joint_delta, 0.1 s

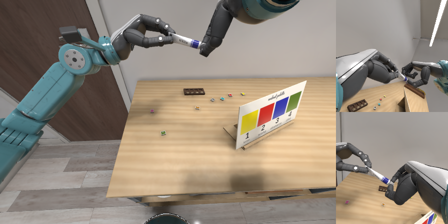R joints 131 33 -73 121 -111 97 -76, 519 -64 1105, 32 30 -90, 94 -24 25, 1, tips 18 35 106, 18 57 108, 6 45 63. L joints 76 39 -42 111 106 -24 37, 535 18 1125, -21 -97 -11, -85 24 -48, 0, tips 16 -41 123, 24 -52 125, 5 -52 124. Torso joints 150. Base. Head 3 47. Camera 221 4 1200, 68 3 -73, 5 -100 0

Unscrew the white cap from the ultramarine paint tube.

R499499499499499500501499t502515492i503485490m500500500 L633573374529382490861500t502478489i497511496m501510495 B500500500
